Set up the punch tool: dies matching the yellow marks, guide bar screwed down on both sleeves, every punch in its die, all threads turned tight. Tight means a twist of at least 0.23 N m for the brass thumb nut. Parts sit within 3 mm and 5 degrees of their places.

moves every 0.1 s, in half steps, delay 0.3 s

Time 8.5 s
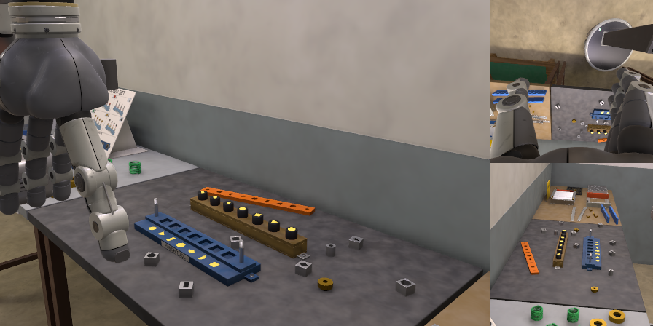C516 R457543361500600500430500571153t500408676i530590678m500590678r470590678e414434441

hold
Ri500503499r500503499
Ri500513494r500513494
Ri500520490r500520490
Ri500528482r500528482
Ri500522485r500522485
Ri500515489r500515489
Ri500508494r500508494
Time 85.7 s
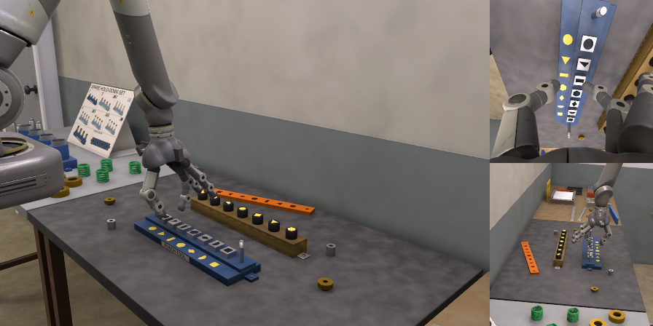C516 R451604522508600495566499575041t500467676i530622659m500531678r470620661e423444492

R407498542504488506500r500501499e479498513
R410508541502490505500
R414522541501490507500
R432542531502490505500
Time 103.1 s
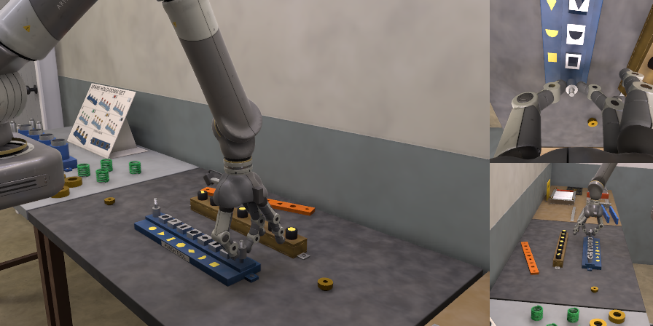C516 R500615480502600502571497570017t500480676i530594676m500519677r470596676e456459456

Rt500497500m500503500
Rt500497500m500503500
Rt500497500m500502500
Rt500495500i500511494m500502500r500511494
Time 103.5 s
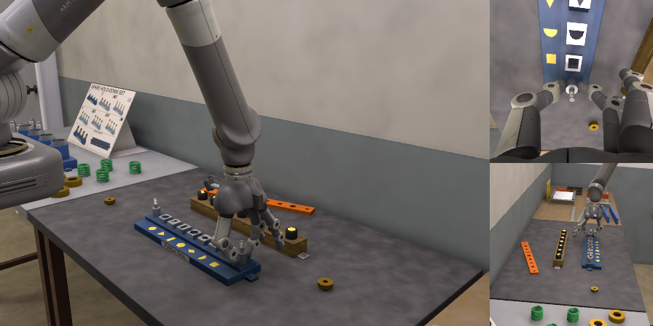C516 R500616480503600502571497570021t500477676i530594676m500522678r470595676e457460456

R500494500t500491500i500517491m500508500r500517490
R500482500500496500500i500520488r500522486
R499456502499488502500t500494500i500516489r500516489
R500432509499480502500i500514489r500513490
R504424530500474500500i500510492r500508493
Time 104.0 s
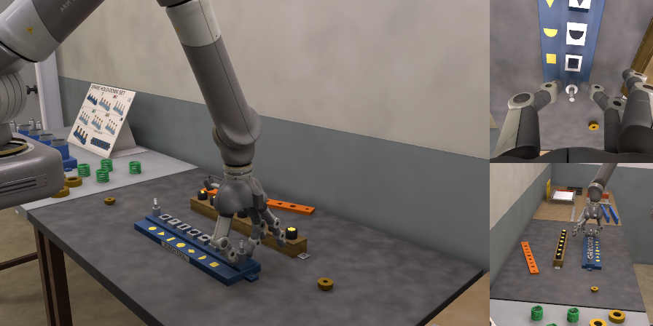C516 R500615480503600502571497571033t500471676i530606670m500527678r470607670e456459456

R506432555500472500500t500499500r500506495
R509464583499470502500i500504497
R512500602499468502500
R514518607497468501500
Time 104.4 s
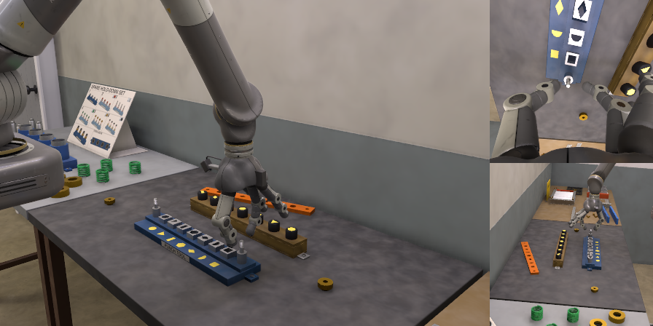C516 R500601485502600502558497581041t500467676i530622659m500531678r470622659e448452454

R514516607497470501500
R512514606500470500500
R512516606501468498500e531542544
R512516606500468500500
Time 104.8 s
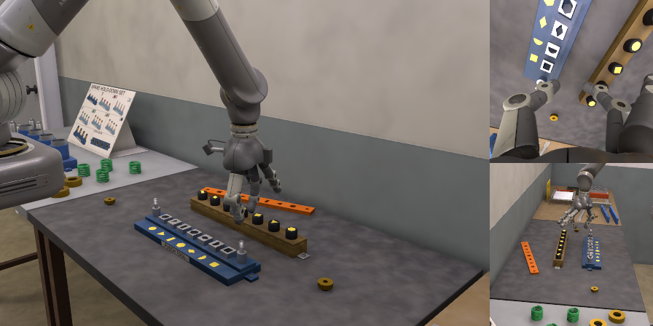C516 R503600507501600501537499593042t500466676i530625656m500531678r470625657e454458465

R514516607500470500500
R514516607501470498500
R512516606501468498500
R512514606501468498500
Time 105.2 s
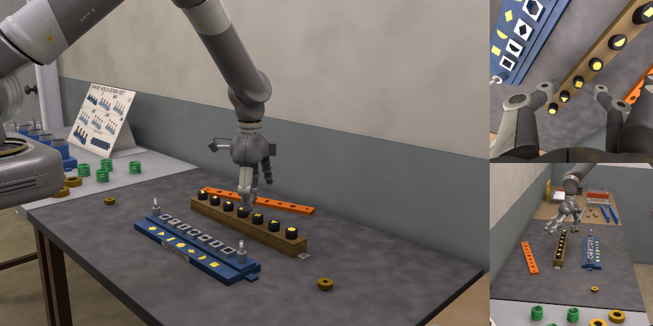C516 R506604530500600501514499599042t500466676i530625657m500531678r470625657e461468476

R512514606501470498500
R512516606500470500500
R513516604500470500500
R512518595501472498500
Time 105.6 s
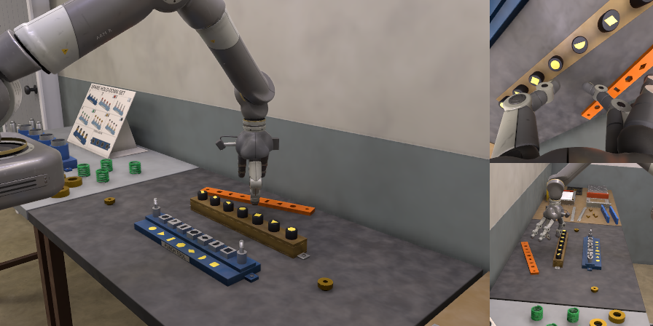C516 R509607554500600500489500599042t500466676i530625657m500531678r470625657e464481491

R510520581501476498500
R506522551501482498500
R505522524
R503514508501498498500
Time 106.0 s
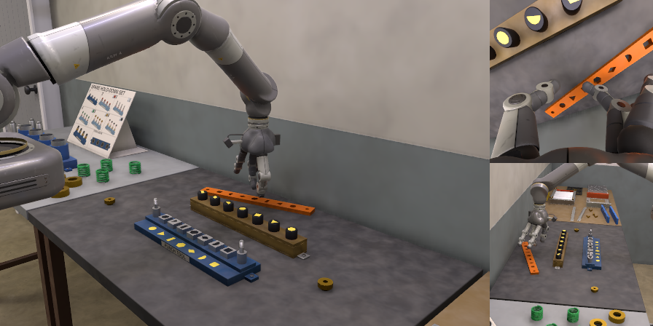C516 R511611576499600499468500595042t500466676i530625657m500531678r470625657e463497505

hold
R500502500
R500500500503500499500
hold
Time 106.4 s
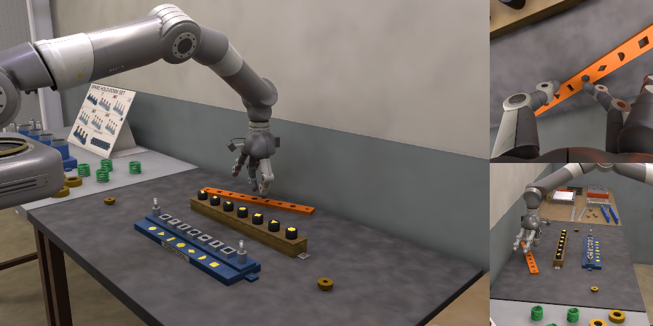C516 R512615581500600499462501593042t500466676i530625657m500531678r470625657e463502508

hold
R500506500
R500514500
R500524500
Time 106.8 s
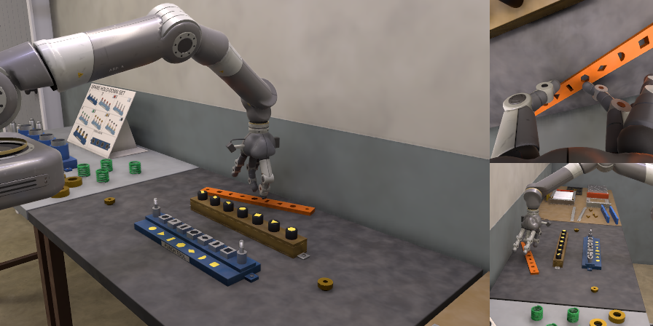C516 R512615582500600500462500592042t500466676i530625657m500531678r470625657e463501508

R500532500
R500530500
R500518500
R500508500
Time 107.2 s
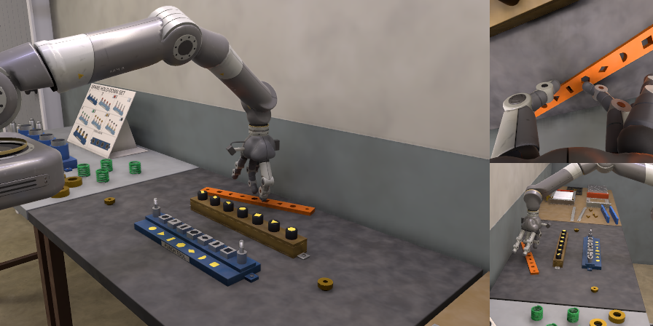C516 R512619582500600500462500593042t500466676i530625657m500531678r470625657e464504509

R500506500
hold
hold
hold
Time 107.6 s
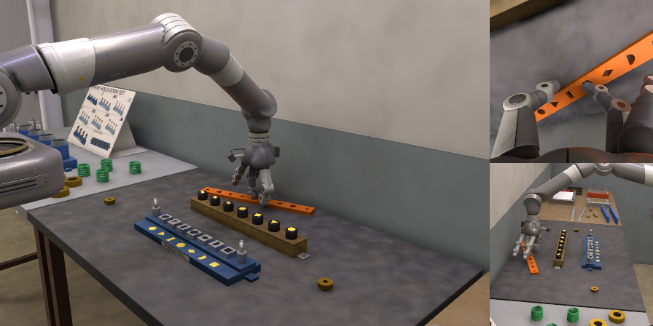C516 R512623582500600500462500593042t500466676i530625657m500531678r470625657e464506509

R504500502
R510500502
R516500503
R518500504m500501501
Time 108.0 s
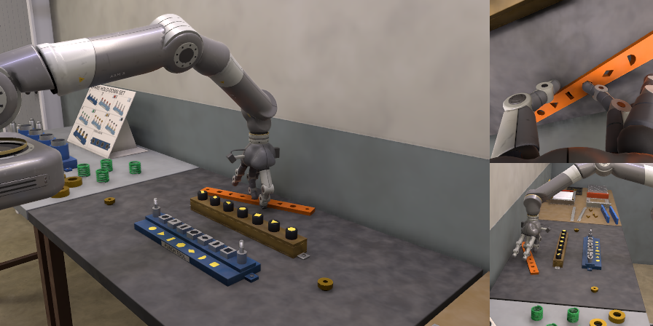C516 R512623582500600500462500592041t500466676i530625657m500531678r470625657e464507509

R517500505
R510500502
R506500501
hold
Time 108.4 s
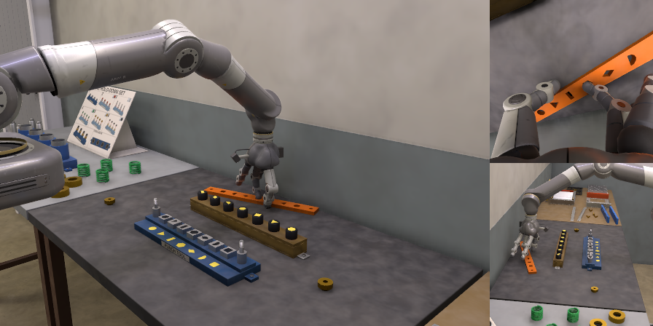C516 R516623583500600500462500592042t500466676i530625657m500532678r470625657e464510510

R502500501
R500496500
R500490500m500500499
R500478500
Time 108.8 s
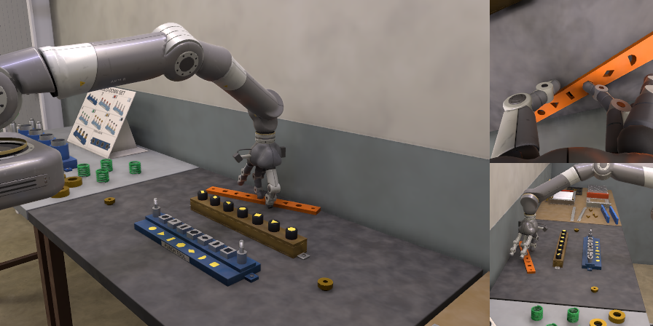C516 R517623583500600500462500592043t500466676i530625657m500532679r470625657e464511511

R500470500
R500474500
R500486500
R500494500
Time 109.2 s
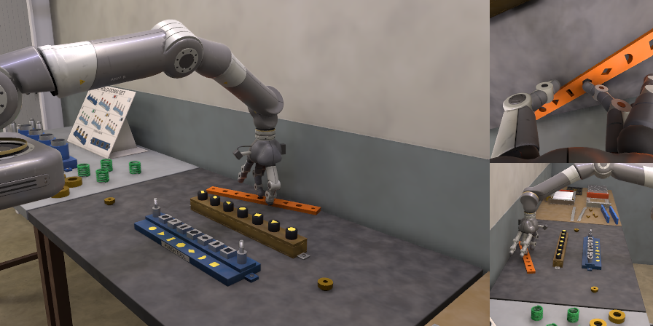C516 R517618583501600500462500593042t500466676i530625657m500532678r470625657e464508510

hold
hold
hold
Rt500497501m500503501
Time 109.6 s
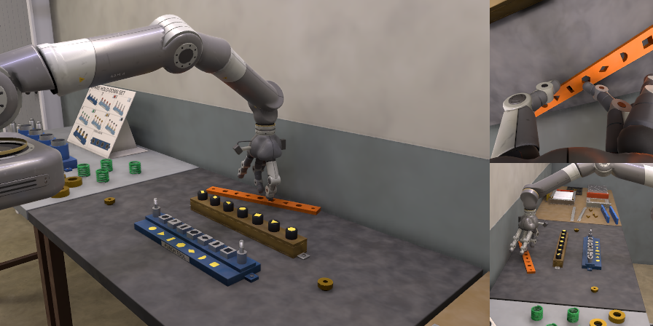C516 R517617583500600500462500593042t500466676i530625657m500532678r470625657e463507510

Rt500483505m500517505
Rt500461505m500536505
Rt500448500m500545501
Rt500457497m500543496
Rt500474496
Rt500484495
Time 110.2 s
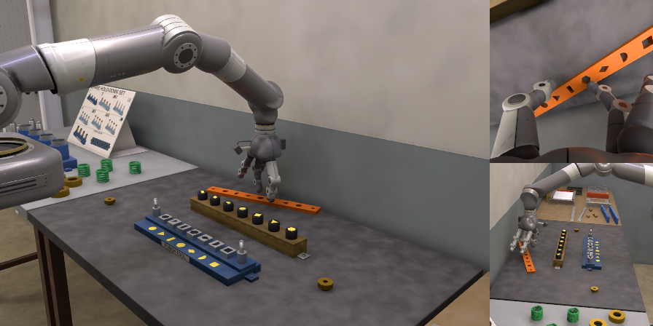C516 R517617583500600500462500593103t500437682i530625657m500563683r470625657e463507510

hold
Rt500496498
R495494496500502500500t500507499m500493499
R486486487500506500500t500512500m500489500
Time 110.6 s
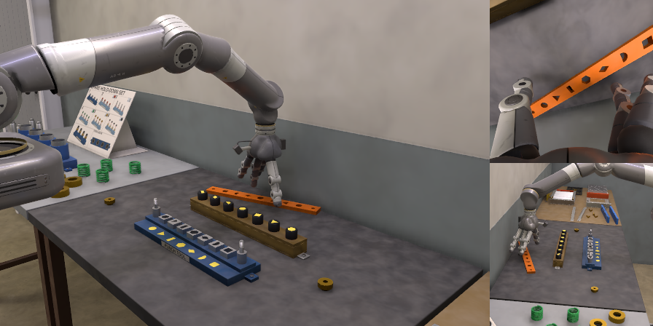C516 R517617583500600500462500593153t500410677i530625657m500589679r470625657e463507510

R477476479500514500500m500490499e502452477
R468466473500524500500t500509499m500490499e500440471
R468466475500536500500t500507499m500489499e495442476
R475474482499546502500t500507499m500488500
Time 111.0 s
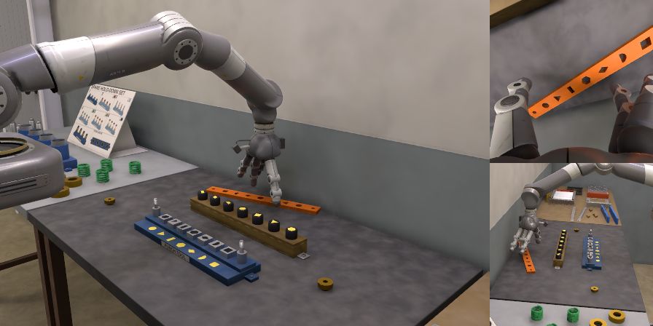C516 R514614580501600500467500594139t500418677i530625657m500580679r470625657e464501507

R483484488499556502500t500507499m500488500
R486488492499564502500t500507499m500487500
R487488494499570502500t500507500m500488500
R490490498500572500500t500508500m500488500
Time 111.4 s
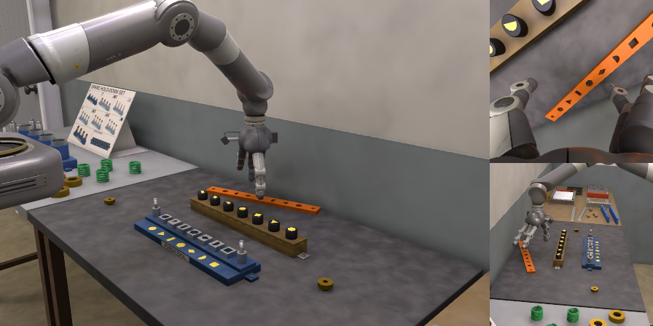C516 R509608576501600500495500600120t500425676i530625657m500568678r470625657e462490504

R493494501500572500500t500509500m500488499
R495494502500572500500t500509500m500488495
R497496503500572500500t500510500m500488490
R498498505500570500500t500510500m500487483
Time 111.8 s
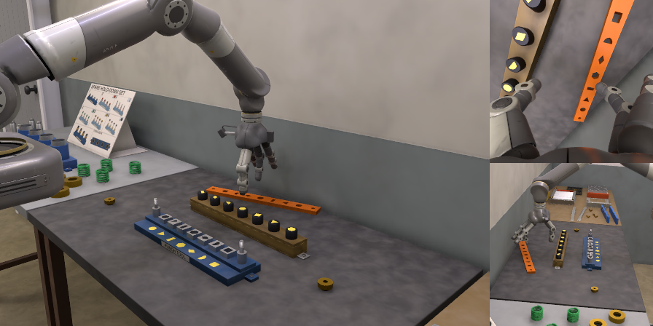C516 R506606576500600500554500584095t500434676i530625657m500552678r470625657e458486506

R500500509500570500500t500510500m500495492
R503502508500572500500t500510500m500496492
R503504508500572500500t500512493e494508515
R504506511500570500500t500512489
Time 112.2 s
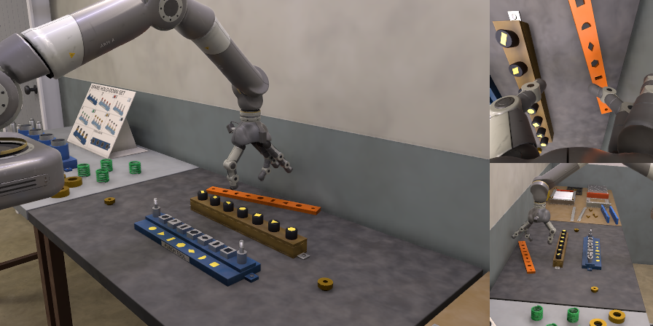C516 R505606576500600500587500550071t500443676i530625657m500537665r470625657e455485509

R506508511500570500500t500512485m500499499
R505510513500572500500t500510491i500499501m500496498
R505510513500572500500t500509500i500495505m500488496r500495505
R508510512500572500500t500499500i500499500m500501500r500501500
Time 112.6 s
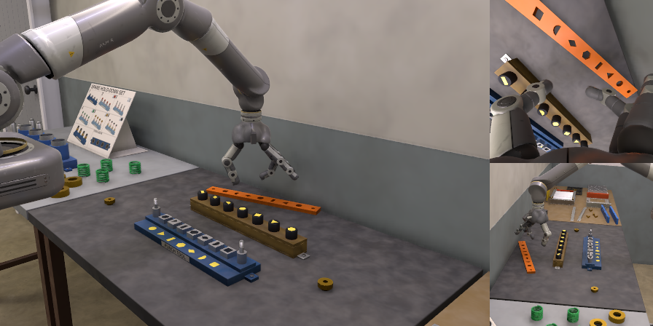C516 R507607578500600500600500497055t500457669i530625657m500535660r470625657e453487513

R510512513500572500500t500499496i500501499m500503501r500501500
R509514515500570500500t500497495
R509514515501570498500m500503501
R507516514501572498500t500499499
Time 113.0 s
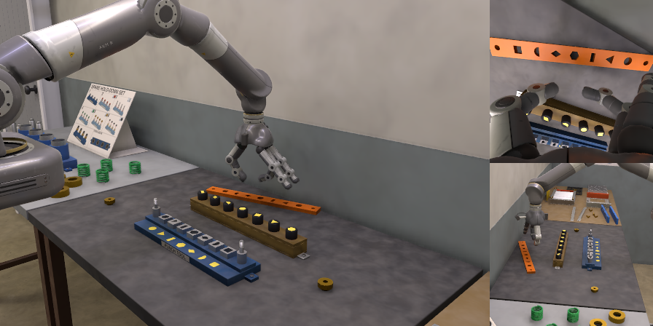C516 R508609581499600499583500444042t500465663i530622659m500530659r470624658e451492519

R509516515501572498500
R507518514500570500500
R509516515500570500500e499530513
R509518515500572500500
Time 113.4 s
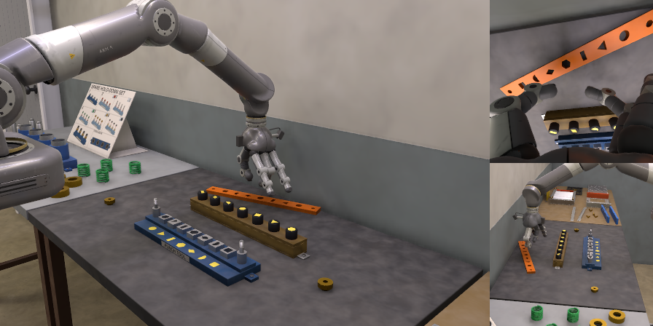C516 R510612585499600500540500409048t500463658i530625656m500534660r470624657e448498523

R508518512501570498500
R508520512501566498500
R508518512500554500500
R509518510500536500500
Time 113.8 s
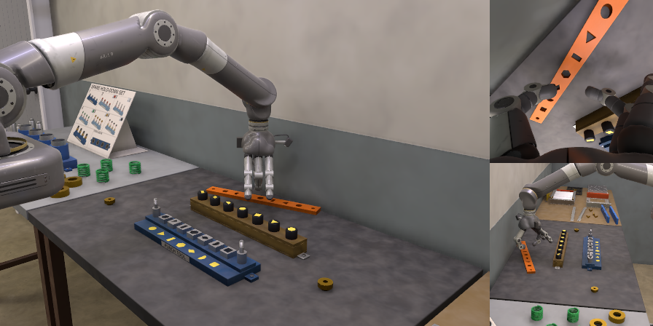C516 R512617588499600500480500402048t500463658i530625656m500534660r470624657e448505527

R506514507501518498500
R502506501501506498500
hold
hold
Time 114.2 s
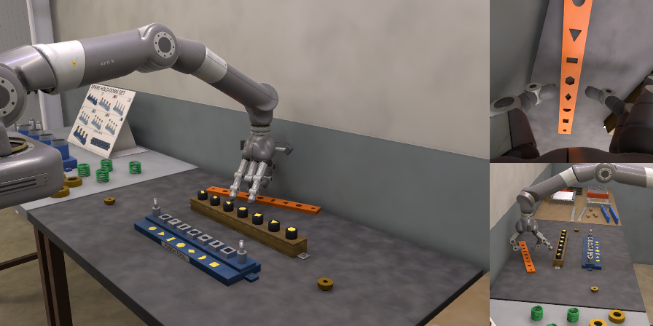C516 R513621590499600500452500412048t500463658i530625656m500534660r470624657e447512528

hold
R500508500
R500516500499500502500
R502528501
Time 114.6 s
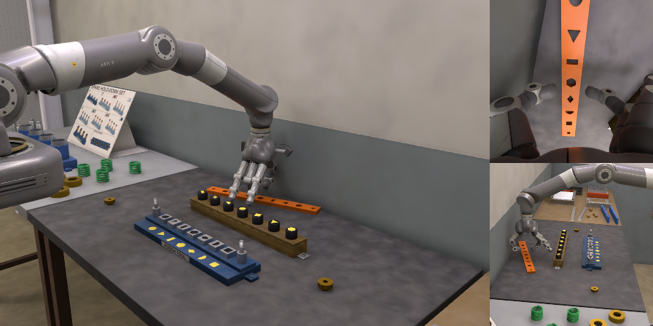C516 R513621590500600500451500413048t500463658i530625656m500534660r470624657e447511528

R502536501
R500528500
R500514500
hold
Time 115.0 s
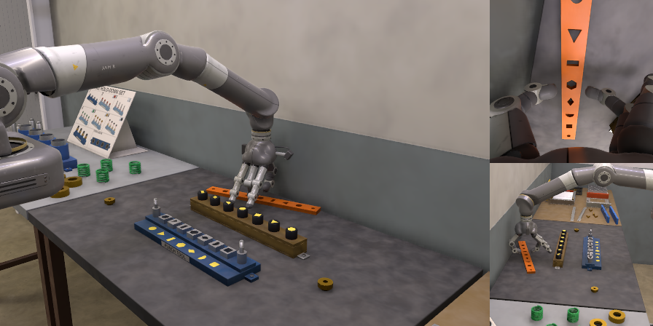C516 R514625590499600500451500413048t500463658i530625656m500534660r470624657e448517529

hold
hold
Rt500504500m500495500
hold
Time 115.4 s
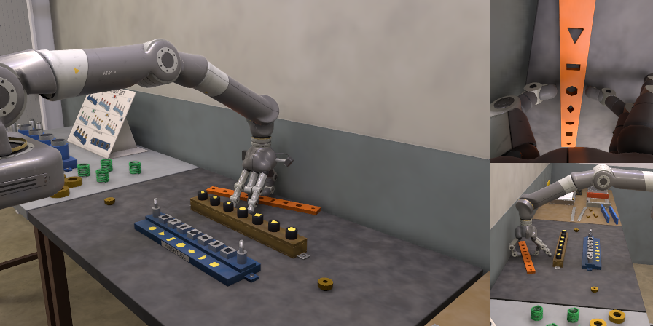C516 R514628590499600500451500413048t500463658i530625657m500534660r470624657e449519529

Rm500495500
Rt500504500m500495500
Rt500506500m500499500
Rm500501500
Rt500500499m500499499
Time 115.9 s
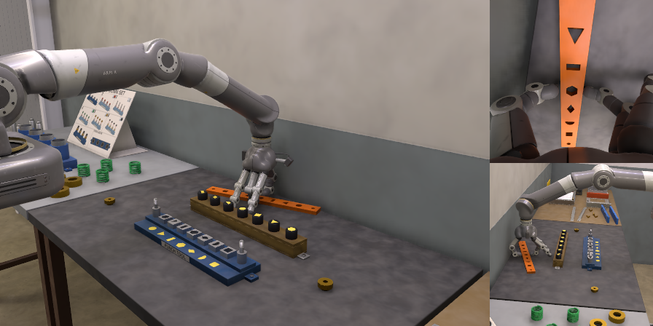C516 R514628590499600500451500413040t500466658i530625657m500530660r470624657e448519529

Rt500505497i500496504m500487495r500497503
Rt500512493i500493506m500475488r500493506
Rt500518491i500493506m500469483r500493506
Ri500492506m500472485r500492506
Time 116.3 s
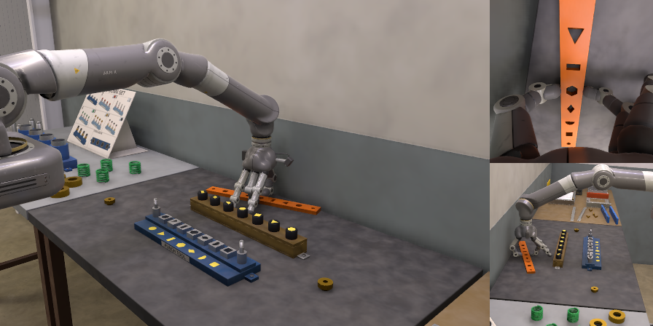C516 R514628591499600500451500413037t500470658i530625657m500530660r470624657e448519529

Rt500518492i500492506m500472485r500492506
Ri500492506r500492506
Rt500519491i500492506m500472485r500492505
R500500500i500492505r500492505
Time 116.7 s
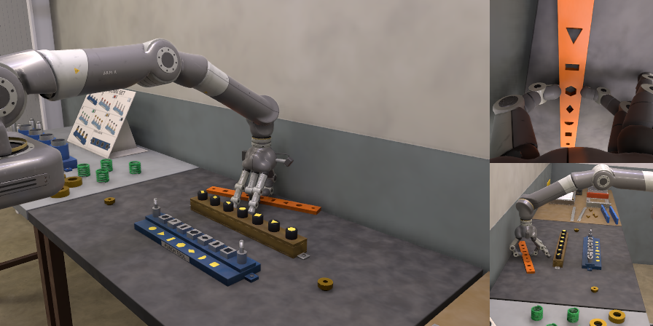C516 R514628590499600500451500413032t500470658i530617664m500526659r470616664e448518529

Ri500492505r500492505
R502502501501500498500i500492505m500471484r500492505
Ri500492505r500492505
R501500503
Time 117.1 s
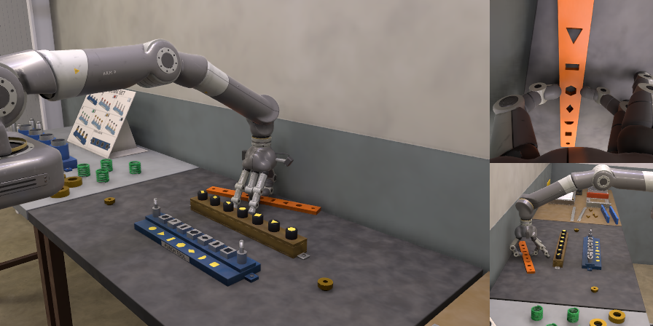C516 R513628590499600499451499413032t500471658i530613666m500526660r470612666e448519529

R501498503
R503494503i500492505r500492505
R503490503
R503488503t500520490i500492505m500470483r500492505
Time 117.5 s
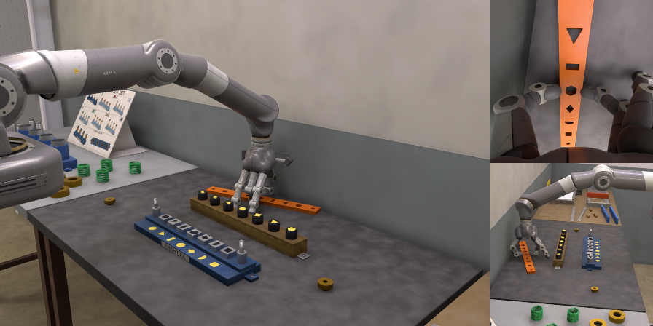C516 R513628590499600498451498413032t500471658i530611667m500526660r470611668e448519529

R502488501t500521489i500492505r500492505
R502486501i500492504m500470482r500492505
R503486503
R501488503
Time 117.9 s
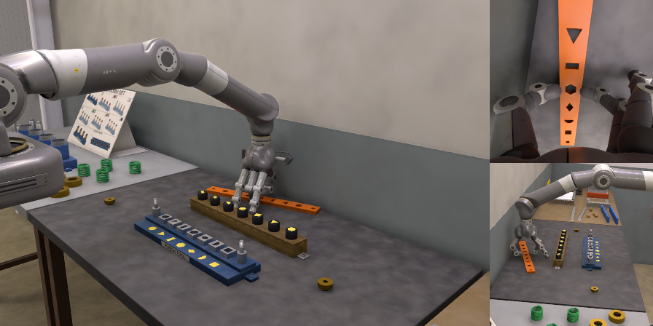C516 R513627590499600499451498413031t500471659i530606671m500525661r470605671e448517529

R502490501i500495502m500469481r500498501
hold
R500492500
hold
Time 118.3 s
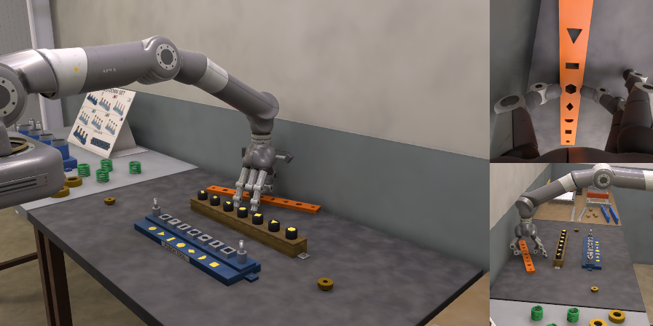C516 R513626590499600499451499413030t500472659i530599674m500525661r470600674e448517529

hold
hold
hold
R500490500
